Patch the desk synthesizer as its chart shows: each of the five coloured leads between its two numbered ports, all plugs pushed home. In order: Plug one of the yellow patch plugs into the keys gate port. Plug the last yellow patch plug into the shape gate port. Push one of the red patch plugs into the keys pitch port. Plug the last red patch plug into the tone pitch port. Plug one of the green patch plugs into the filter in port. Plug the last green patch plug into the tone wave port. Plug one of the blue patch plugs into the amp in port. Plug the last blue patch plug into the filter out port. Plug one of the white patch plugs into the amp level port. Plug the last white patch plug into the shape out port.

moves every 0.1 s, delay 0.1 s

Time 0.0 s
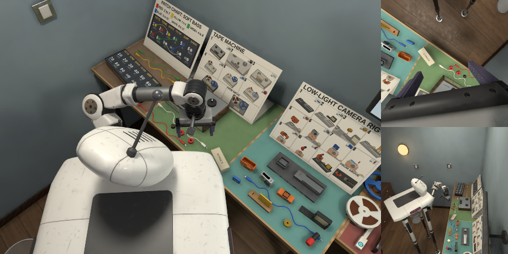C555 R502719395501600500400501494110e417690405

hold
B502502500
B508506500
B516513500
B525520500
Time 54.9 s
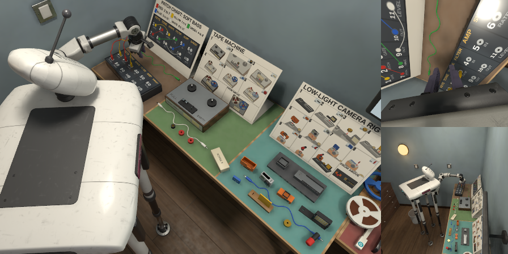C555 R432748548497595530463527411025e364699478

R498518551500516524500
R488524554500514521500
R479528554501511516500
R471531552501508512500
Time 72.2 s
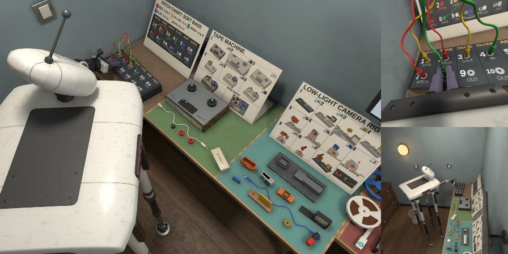C555 R392765548559547565574500432010e324760429

R501503501497500502514
R501502501
hold
hold
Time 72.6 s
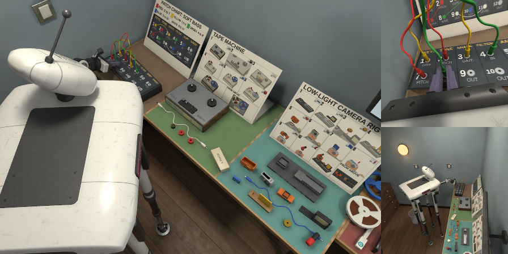C555 R392765548559549564574500432011e323759429

hold
R500499500
R499498499
R494494494
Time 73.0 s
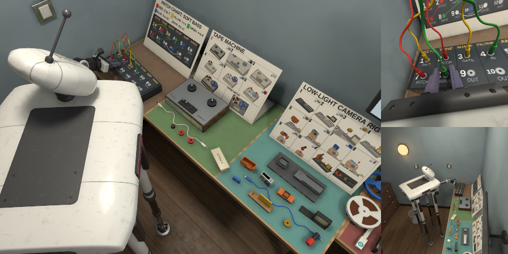C555 R392765548559550564574500432024e323758430

R488489487
R482483479500500501497
R482477473500502502500
R493469465500507507500
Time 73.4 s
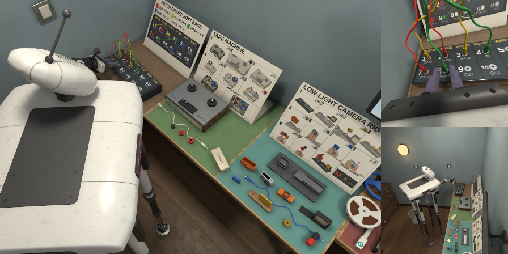C555 R387760542558550564574501433024e321756422

R508464460500512512500
R524465457499515516500
R535470458499516518500
R544479459499516517500
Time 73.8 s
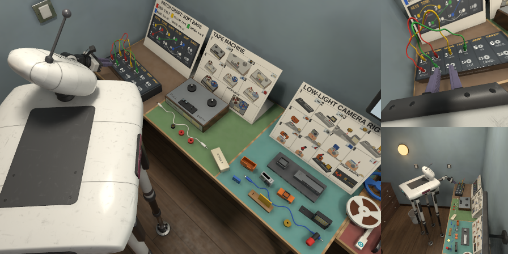C555 R392746526558561554561512422021e317741420

R549487460499516516500
R551493461499515516500
R552495462500515515500
R552496462500514515500
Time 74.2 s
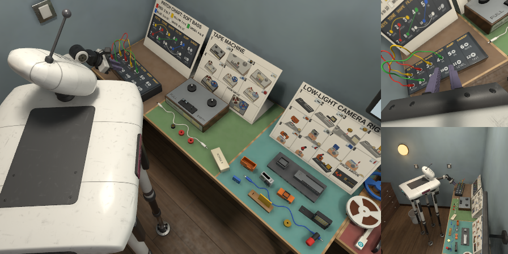C555 R412741510552574542539523411021e318725429

R551496462499514514500
R551496462499514515500
R551496463499514514500
R551497464500514514500
